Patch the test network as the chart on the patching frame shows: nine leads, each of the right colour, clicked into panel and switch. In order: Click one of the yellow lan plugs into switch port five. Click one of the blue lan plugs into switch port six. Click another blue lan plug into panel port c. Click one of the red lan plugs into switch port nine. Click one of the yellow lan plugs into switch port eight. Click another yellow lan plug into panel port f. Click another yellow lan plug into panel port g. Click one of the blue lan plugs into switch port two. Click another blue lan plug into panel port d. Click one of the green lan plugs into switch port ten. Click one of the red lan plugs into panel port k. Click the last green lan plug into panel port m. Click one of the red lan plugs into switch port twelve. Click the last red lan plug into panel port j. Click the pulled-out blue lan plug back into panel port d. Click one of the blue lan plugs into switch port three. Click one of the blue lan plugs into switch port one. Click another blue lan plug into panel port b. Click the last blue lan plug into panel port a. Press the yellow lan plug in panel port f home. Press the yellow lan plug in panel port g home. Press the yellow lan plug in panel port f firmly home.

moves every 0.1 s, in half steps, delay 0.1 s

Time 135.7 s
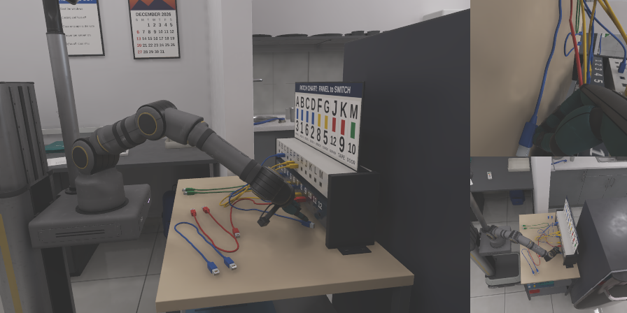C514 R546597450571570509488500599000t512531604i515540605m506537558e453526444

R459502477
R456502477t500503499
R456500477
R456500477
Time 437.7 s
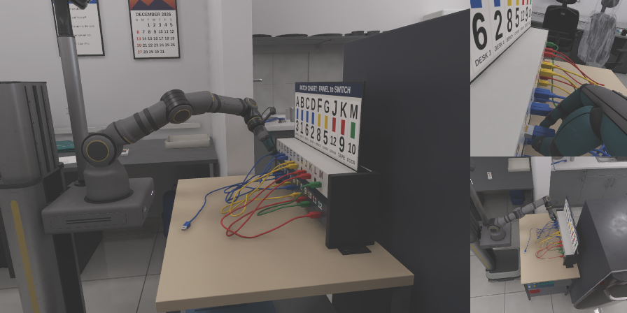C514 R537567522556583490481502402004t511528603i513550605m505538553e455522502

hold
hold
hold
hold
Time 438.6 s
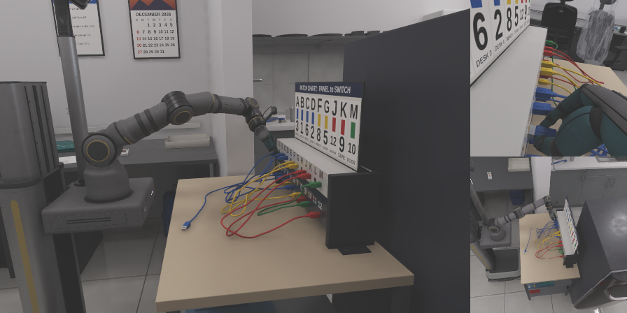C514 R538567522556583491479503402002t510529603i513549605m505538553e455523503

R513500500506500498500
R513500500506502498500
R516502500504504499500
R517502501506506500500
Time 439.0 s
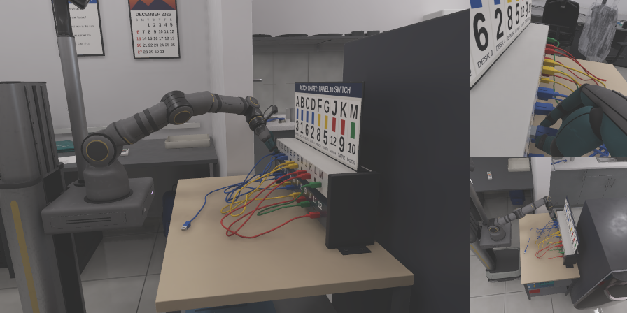C514 R538566522556582494479506402001t509530602i513550605m505538553e455523502

R518504503506506500500
R518504503506506498500
R518504503506506498500t513532482m500500499
R518504503506506498500
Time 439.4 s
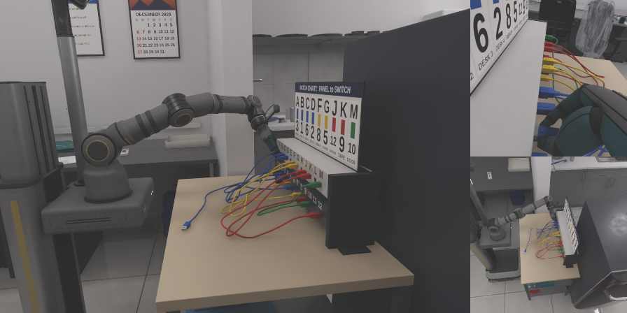C514 R540566523556583494476509403000t507532602i513550605m505538553e456526504

R520506504506506498500
R517504504504506499500t515531482
hold
Rt511530483i508464476
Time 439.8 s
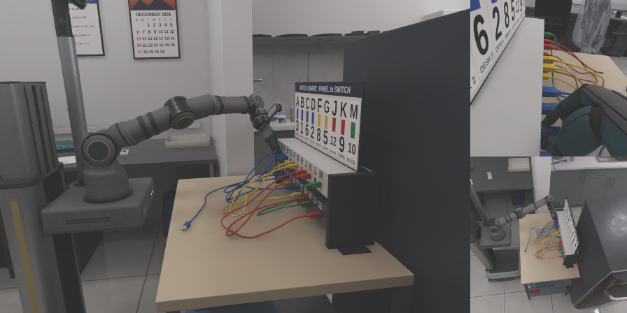C514 R541566523556582494472512405000t506533601i513551605m505538552e456528507

R513506502
hold
hold
R504506502t507517493i504477490
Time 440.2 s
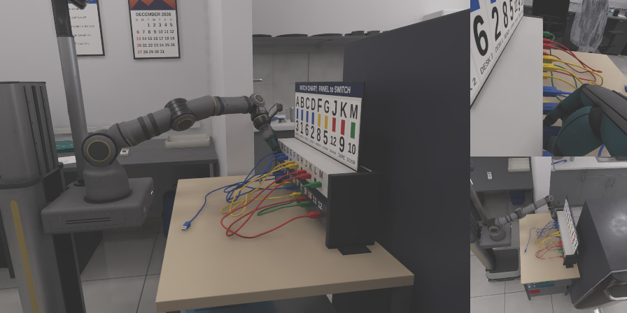C514 R541566523556582493471512405000t504534601i513551605m505538552e456529508

R498506501t501502500i501498500
R501506502t500499500i500501500
R500504500t500498500i499501500
R486492496i499501499
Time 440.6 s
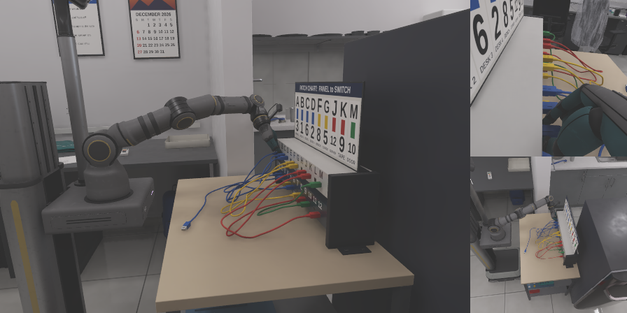C514 R541566523557582494471512405001t504532601i513554606m505538552e456528507

R461474491500502500500t501497500i500501499
R421456478497508500500t503492501i500504499m500500502
R381446466494516500500t506492503m500499506
R352448453489526499500t506493503i500502500m500499507
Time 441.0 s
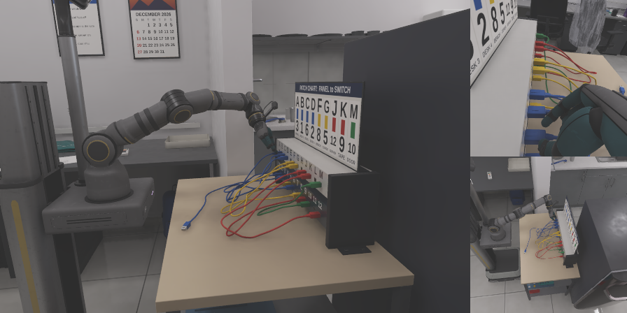C514 R534563522557582492470512405008t505527602i513557605m505537553e455522502

R337458445484534500500t505496502m500499506e421392454
R333476432482544500500m500500502e415404475
R337494421483554502500t502499500m500500502
R354524404487568503500m500500502
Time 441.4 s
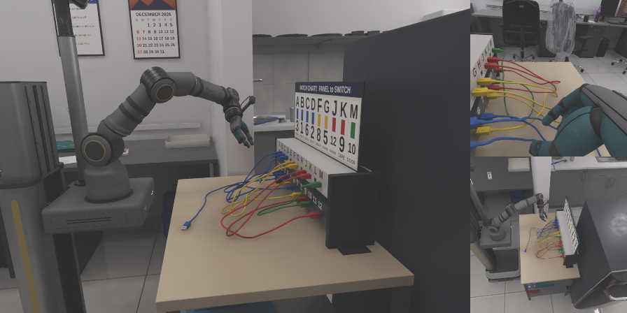C514 R506556512555579474451505413013t511522604i513558605m505536560e440502492

R373550390491578505500
R391572380495584504500
R403584375497586503500
R409590373497588503500
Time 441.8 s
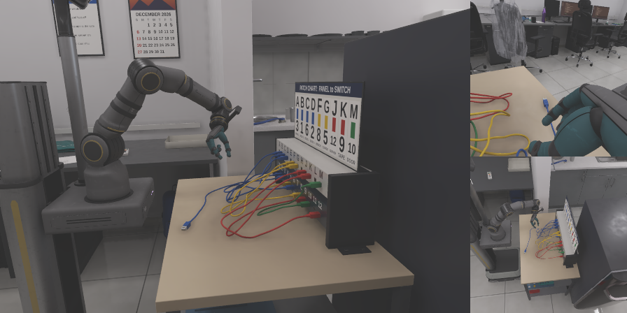C514 R487566493538579451420501440013t512521604i513558605m506536562e436498487

R413594372498588501500
R419598375498580501500
R427600381498568501500
R440594396500552503500e517530437
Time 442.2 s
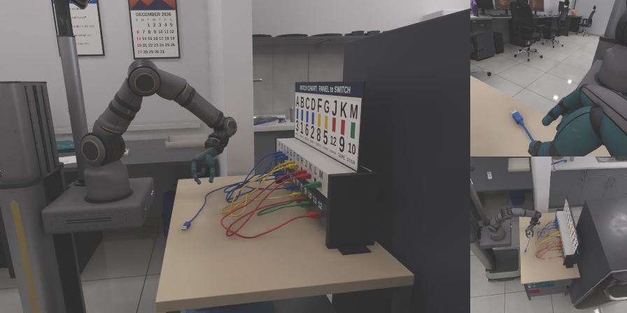C514 R475579476516578440403501476013t512521604i513558605m506536562e437499482

R451584413501538502500e517530443
R467568434500524500500e515526453
R476550454500516500500
R488530474
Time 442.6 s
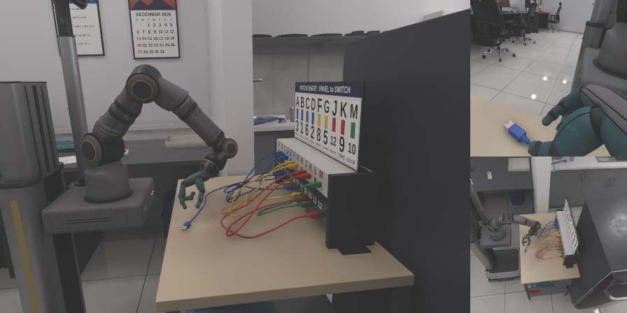C514 R467592462502578438400500497013t512521604i513558605m506536562e439504473

hold
hold
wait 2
R501502492
R500504482
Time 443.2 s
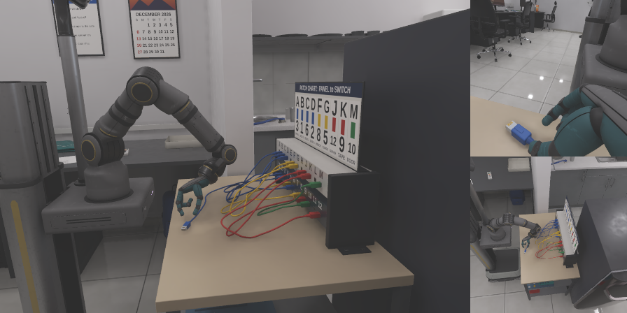C514 R466595460500578438400500499013t512521604i513558605m506536562e440505471

R498508470500502500500
R497512463
R498518464
R499522472
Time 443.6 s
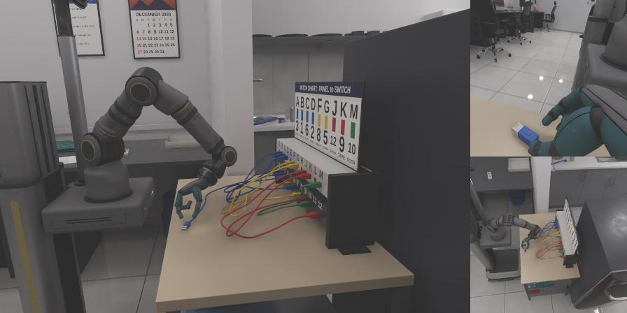C514 R465596456500578438400500500013t512521604i513558605m506536562e440506469

R498522483
R501520492
hold
hold
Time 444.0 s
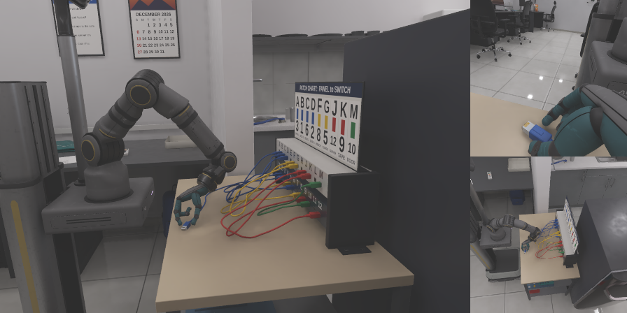C514 R465599453500578438400500500013t512521604i513558605m506536562e441507468

R500502500
hold
hold
R500500500500502500500t501504500i500496500
hold
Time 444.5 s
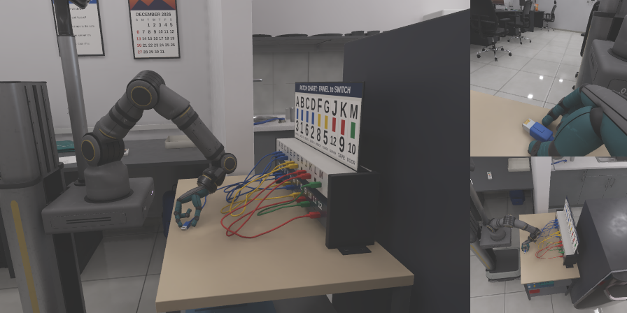C514 R465600453500578438400500500012t512522604i513557605m506536562e441508468

R499500498500504500500i500496500
Rt500503500i500496500
Ri500496500
Rt500503500i500496500
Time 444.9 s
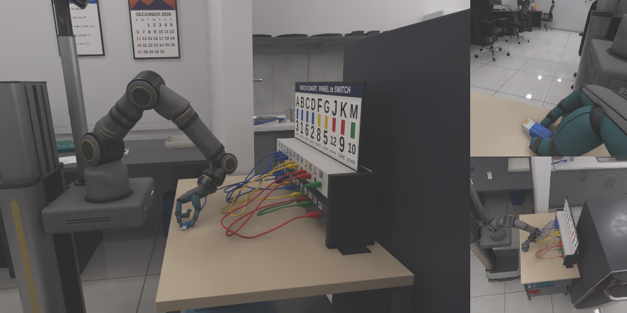C514 R465600452499578438400500502006t513526604i513552605m506536562e441508468

R500500500t500499500i500498500
Rt500503499i500496499
Rt500507498i501493497m500500498
Rt501510497i502491496m500500497
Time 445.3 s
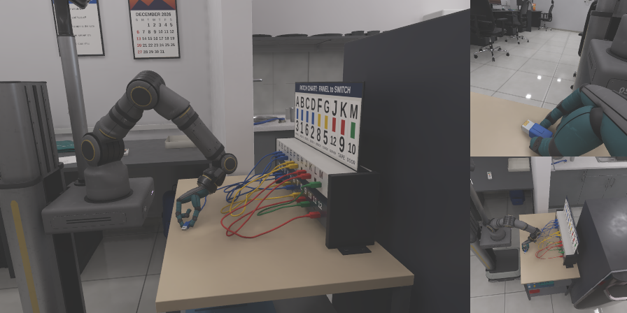C514 R465600453499578438400500502005t513526604i513551605m506536562e441508468

hold
Rt501510497m500500497
Rt500506499i500495499
R500498500t500503500i500498500m500500497
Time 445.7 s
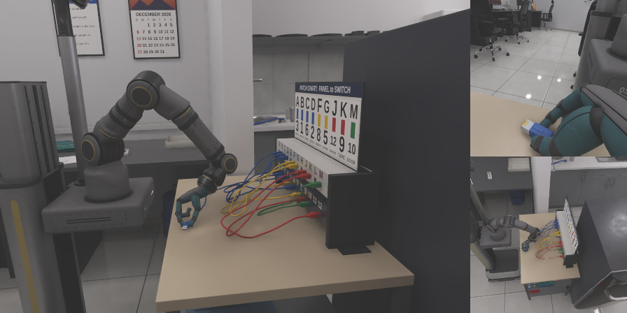C514 R465600453499578438400500502004t513527604i514550604m506536558e441508468

Ri500497500
Rm500501498
Rt500504499i500495499m500501500
hold
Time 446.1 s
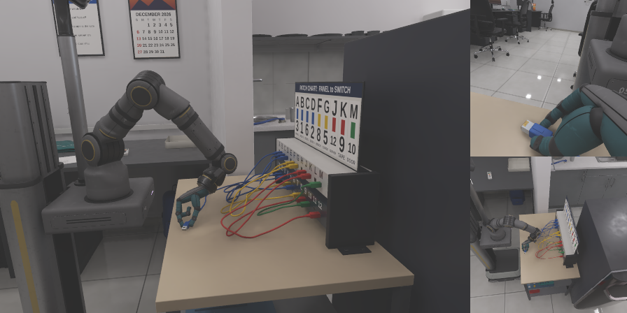C514 R465600453499578438400500502005t513527604i513551605m506537555e441508468

hold
R500482503t501506498i501493498
R501460507500498500500t501507498m500500499
R504432529500492500500
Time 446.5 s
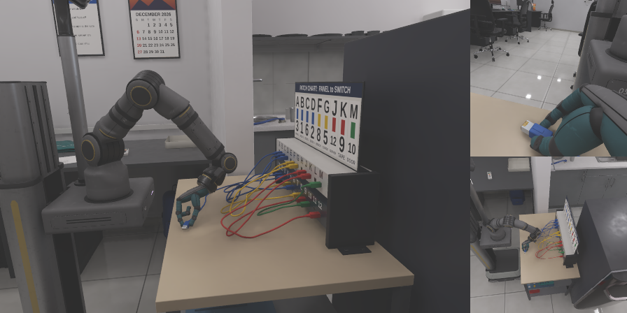C514 R465599453499578438400500502004t513527604i513550605m506537556e441508468

R507414554500486500500
R510406582500478500500m500500499
R511406599498474501500t501507498i501492498
R513410607498470501500t501509498i502491497m500500499
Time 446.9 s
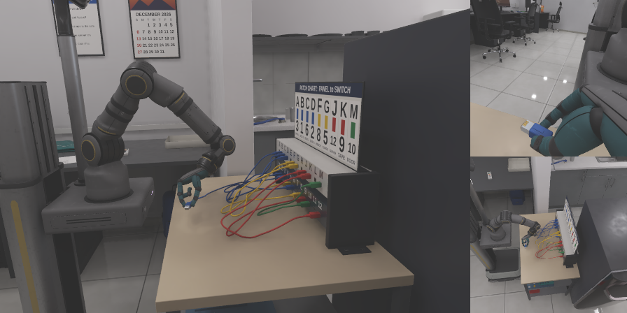C514 R466586461504578438400501494004t513527604i513550605m506537555e436501473

R514414612498464501500t501510497i502490496m500500499
R517420615500456500500t501512497i502488496
R520426612500446500500t502514496i502487496m500500499e476482542
R522438605500438500500t502515495i502486495
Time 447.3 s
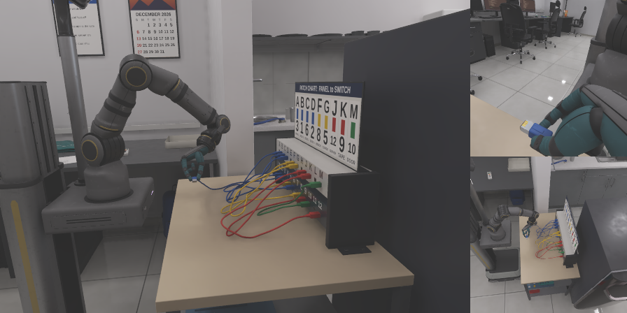C514 R469573479517578439404500474004t513528604i514550605m506537554e431495481

R524450595500434500500
R526458588500432500500t501512496i501487495
R526462586500432500500t501507498i501492497m500501499
R528464584500430500500t501506499i501494498
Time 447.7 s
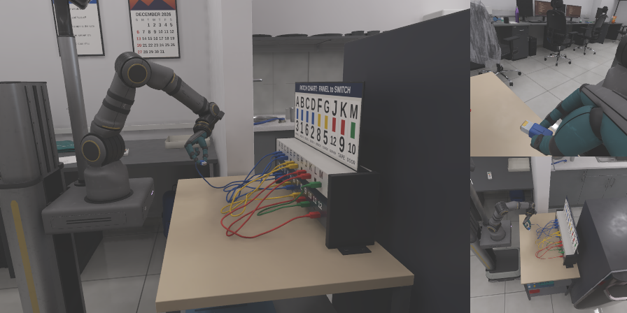C514 R474564496539578451422500438004t513528604i513550605m506538553e427493488

R528464584500430500500t501506498m500500501
R532466583500430500500
R539468580500430500500
R562474576500432500500
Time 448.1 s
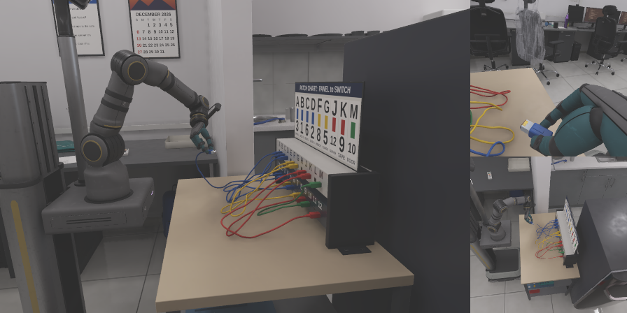C514 R479559509553578466446500416004t513527604i513550605m506538554e424491491

R584482570500434500500t501507498i501493498
R609494559500440500500t501509498i501491497
R625504550501446502500t501510497i502490496m500500499e561532495
R634510543501452502500t501512497i502488496
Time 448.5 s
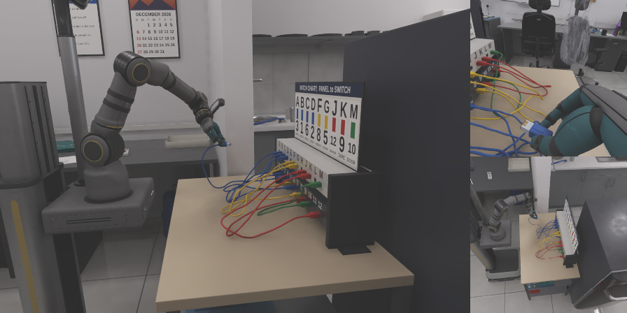C514 R492556520561578486478500402004t513527604i513550605m506538554e426492492

R638516537501456502500t501513496i502487496
R637522533500460500500t502515495i502486495
R630528528500464500500t502514495
R613534521500474500500
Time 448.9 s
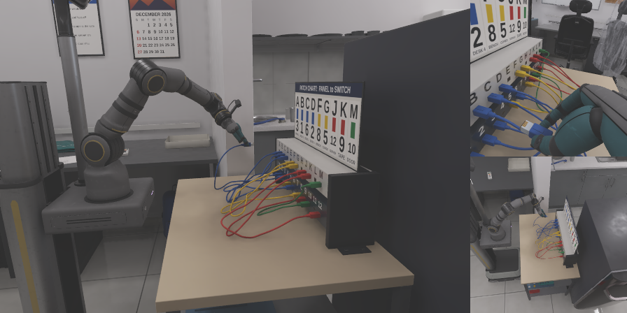C514 R513559527561579501502500400003t513528604i513550606m506538553e437499492

R595538516500482500500
R570536508
R549532505
R527520501
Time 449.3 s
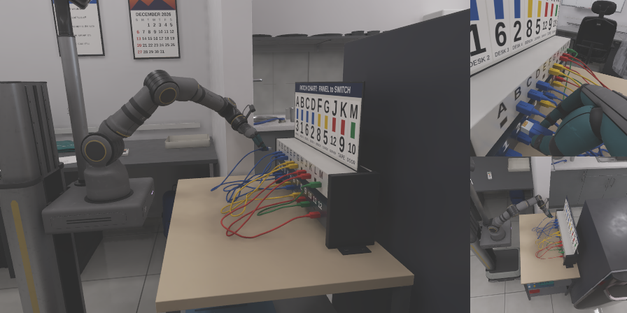C514 R528564530560580507512500401003t513528604i513550606m506538553e446507494

R514510498t502512496i502488495
Rt501507498i501492497
R503502497502500499500t501506499i501494498
Rm500500501
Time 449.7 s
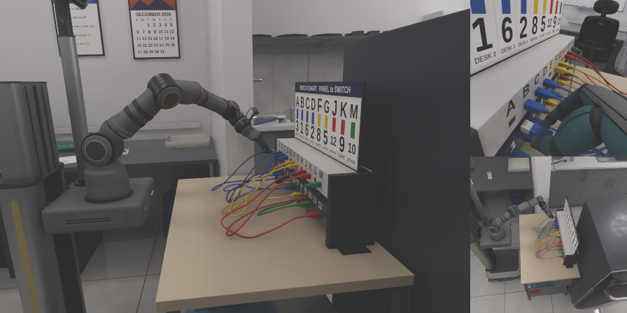C514 R530566530560579507512500401004t513528604i513550605m506538553e448510495

R500500497
hold
hold
hold
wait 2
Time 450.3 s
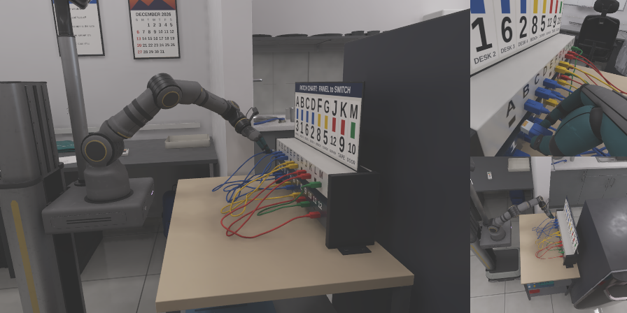C514 R530566530561579507512500401004t513527605i513550605m506538554e448510495

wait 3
R502498499500500503500
R507498499500496506500
R511496498501492510500
R514496498500488513500
R516494497499488514500
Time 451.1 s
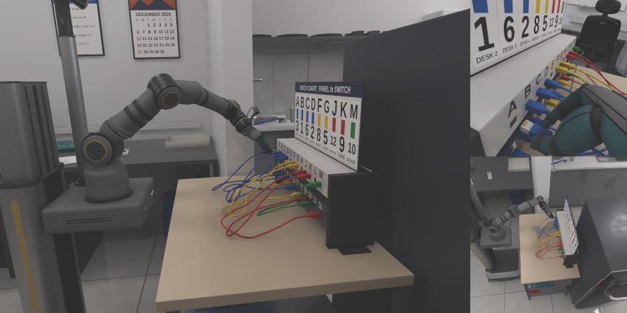C514 R531566530559581508514500401004t513527605i513550605m506538554e448510495

R516496500
R516498500500496506500
R514498501
R513498500
